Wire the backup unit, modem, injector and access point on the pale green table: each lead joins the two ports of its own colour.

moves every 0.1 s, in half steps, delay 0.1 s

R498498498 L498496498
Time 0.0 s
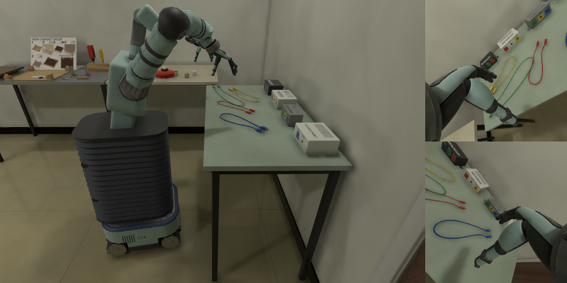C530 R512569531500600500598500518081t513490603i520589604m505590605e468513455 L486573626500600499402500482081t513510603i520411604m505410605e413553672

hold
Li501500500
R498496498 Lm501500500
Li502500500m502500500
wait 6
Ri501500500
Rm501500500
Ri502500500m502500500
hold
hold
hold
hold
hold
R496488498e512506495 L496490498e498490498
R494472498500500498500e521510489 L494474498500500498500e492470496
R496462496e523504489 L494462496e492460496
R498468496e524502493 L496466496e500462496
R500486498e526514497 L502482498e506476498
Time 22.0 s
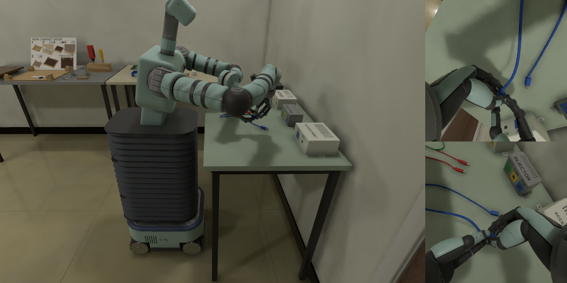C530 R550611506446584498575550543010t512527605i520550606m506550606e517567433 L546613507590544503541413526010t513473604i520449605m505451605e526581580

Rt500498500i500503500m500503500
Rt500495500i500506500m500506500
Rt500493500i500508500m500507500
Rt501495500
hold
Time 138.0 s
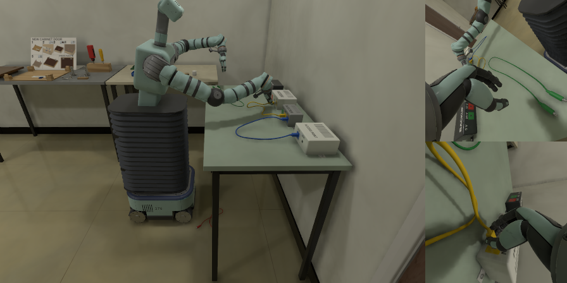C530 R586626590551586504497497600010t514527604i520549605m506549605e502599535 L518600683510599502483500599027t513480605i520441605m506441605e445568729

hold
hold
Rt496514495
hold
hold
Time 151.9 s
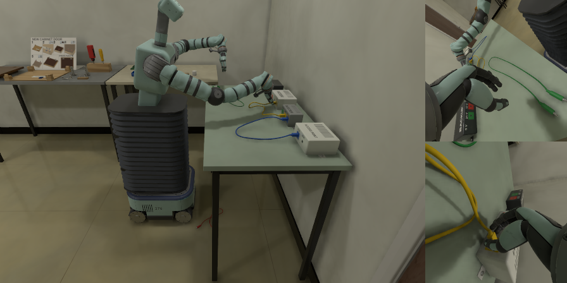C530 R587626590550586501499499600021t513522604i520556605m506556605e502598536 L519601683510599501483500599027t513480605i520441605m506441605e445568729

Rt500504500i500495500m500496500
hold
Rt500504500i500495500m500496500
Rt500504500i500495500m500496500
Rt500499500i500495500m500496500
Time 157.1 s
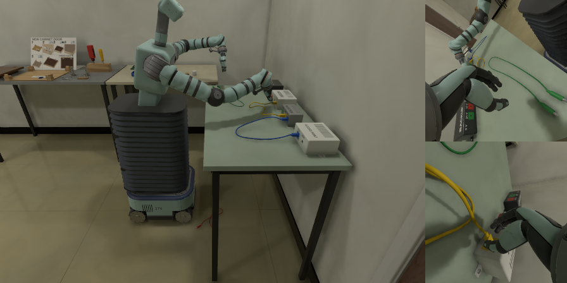C530 R584621589550586501499500600026t513520604i520559605m505559605e502599533 L519601683510599501483500599027t513480605i520441605m506441605e445568729

R462424498
R472440498
R482462497
R490480499
hold
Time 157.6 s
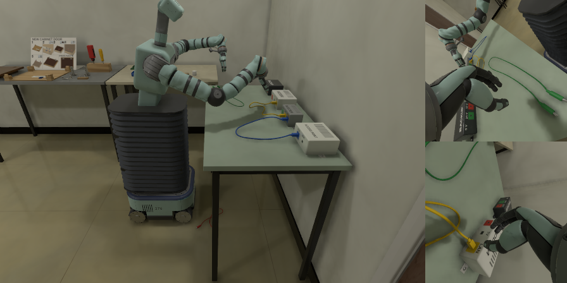C530 R577605589551586501500500600026t513520604i520559605m505559605e503596528 L519601683510599501483500599027t513480605i520441605m506441605e445568729

hold
hold
B498503500
B494513500
B488526500
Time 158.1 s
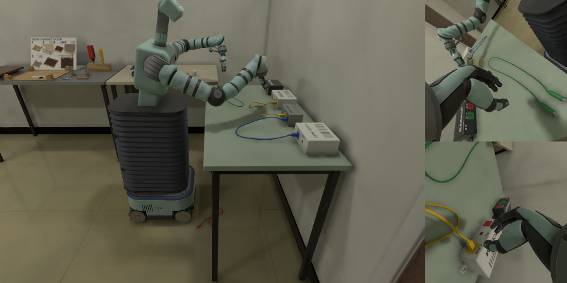C530 R576604589550587501499499600026t513520604i520559605m505559605e502596529 L518601683510599502483500599027t513480605i520441605m506441605e445568730

B483537500
B479546500
B476552500
R498498500 B476553500
B478549500
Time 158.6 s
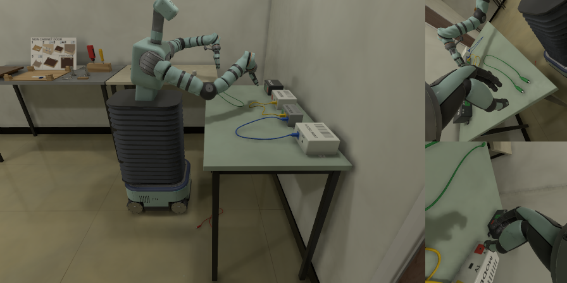C530 R564604614550586501499500600026t513520604i520559605m505559605e493596550 L507601708510599501483500599027t513480605i520441605m506441605e435567751

B481542500
B485532500
B491519500
hold
hold
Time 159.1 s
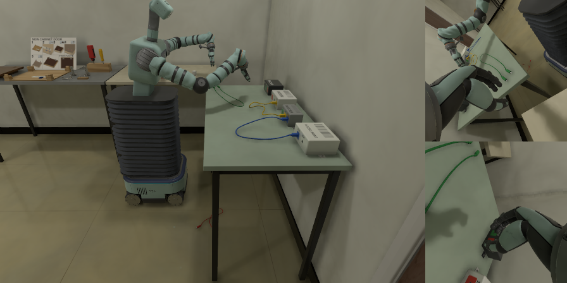C530 R556604632550586500500500600026t513520604i520559605m505559605e483596570 L498601726510599501484501599027t513480605i520441605m506441605e426568771

hold
hold
hold
hold
hold
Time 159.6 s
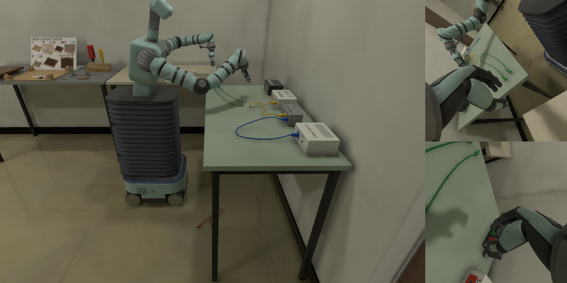C530 R557604631550586501499500600026t513520604i520559605m505559605e483596570 L499601725510599501483500599027t513480605i520441605m506441605e426568771

hold
hold
hold
R487498511498506502500t500503500i500497500m500497500
R475500523496514506500t500504499m500498499
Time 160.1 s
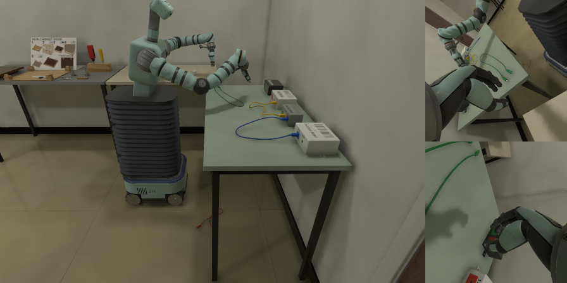C530 R556604631550587500500500600026t513520604i520559605m505559605e483596570 L499601725510599502484500599027t513480605i520441605m506441605e426568771

R458502542493524510500t500502500m500498500
R443504561491534517500t500503499i500498499m500498499
R432508574491542521500t501509498i500496499m500496499
R424508580493548522500t500501500i500499500m500500501
R422508582499550522500t500505499i500497500m500498500e503484560
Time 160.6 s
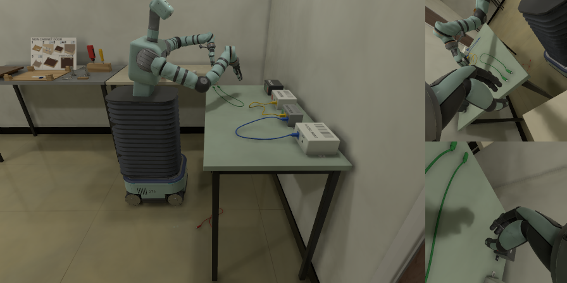C530 R542607646534592480530509595015t513527603i520554605m505554604e484596578 L499601725510599502483500599027t513480605i520441605m506441605e426568771

R422508580505550522500t499495502i500502501m500502501e512462543
R422508578511550519500m500501500e518444531
R422510576517552517500t500496501e512450535
R422510576521552513500i500501500
R422510576525550509500
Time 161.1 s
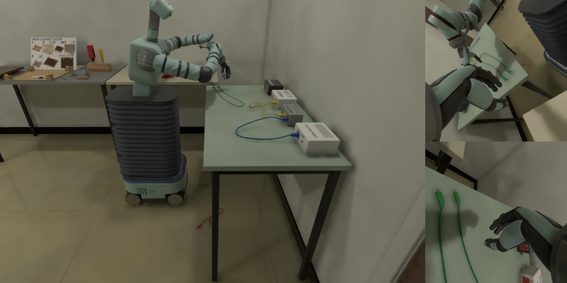C530 R520611669507597478569511572020t513523605i520555606m505556605e487586590 L499601725510599502484500599027t513480605i520441605m506441605e426567771

R424514572524546503500
R431522564524542501500
R447532547520532499500
R464540530512520499500
R483532513506510500500
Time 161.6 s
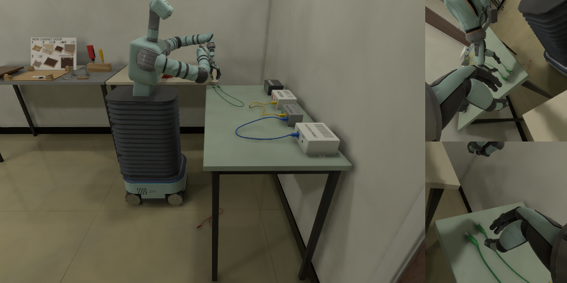C530 R503618687501600497591501542020t513523604i520556605m505556605e481591604 L499601725510599501484500599027t513480605i520441605m506441605e426567771

R494520502
R498508498
hold
hold
R498506496
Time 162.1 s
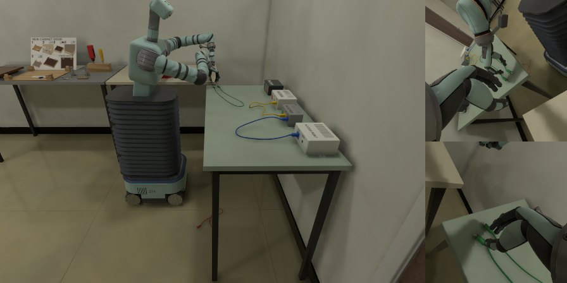C530 R502622688500600498592500540020t513523604i520556605m505556605e479594606 L499601725510599501483500599027t513480605i520441605m506441605e426567771

R500518496
R502530496
R502536496
R500532496500498498500
R500522496
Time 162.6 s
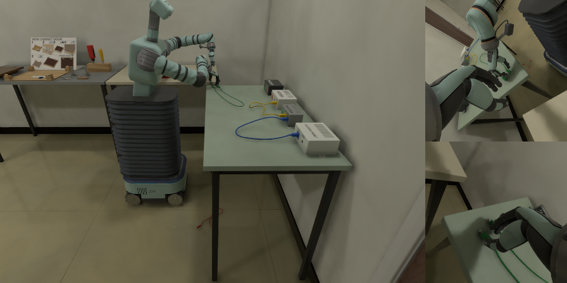C530 R502630688501600498592500540020t513523604i520556605m505556605e478597605 L499601725510599501483500599027t513480605i520441605m506441605e426568771

R498514496
R498508498
hold
Rt500502500i500497500m500498500
Rt500504500i500495500m500495500
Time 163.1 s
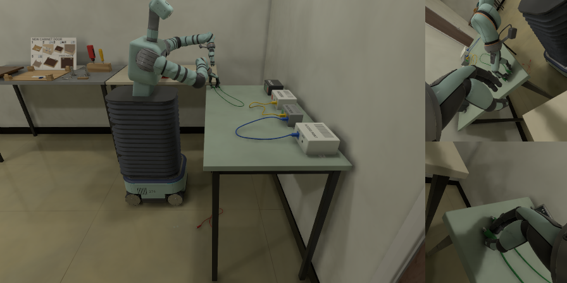C530 R502633687501600498591499541020t513523604i520556605m505556605e477598604 L499600725510599502483500599027t513480605i520441605m506441605e426568771

hold
Rt500505500i500494500m500495500
Rt500505500i500493499m500495500
R496506498500500502500t500504500i500493499m500495500
Rt500499500i500492499m500499500
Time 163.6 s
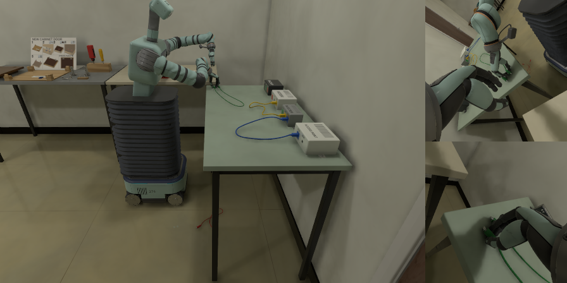C530 R503632688502600499591499541011t513527605i520552606m505549605e478598604 L499601725510599502483500599027t513480605i520441605m506441605e426568771

Rt500501500i500498500m500499500
Rt501505499i499498499m500497499
Rt501510497i499497498m500495498
Rt502512496i499495498m499494497
hold
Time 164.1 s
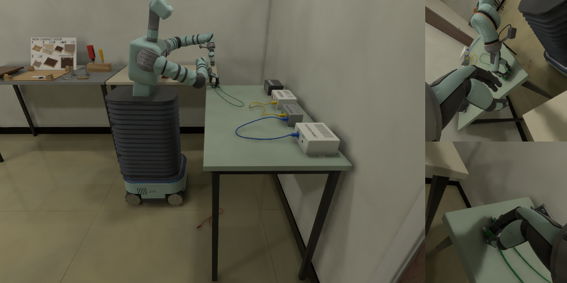C530 R502633688501600499591500541008t512528604i520550605m506549606e478598604 L499601725510599502483500599027t513480605i520441605m506441605e426568771

Rm499494497
hold
hold
R498496498 L500500492504506502500t500499500i500501500m500501500
R498484496 L503502486508514502500t500495499i499501500m500502500
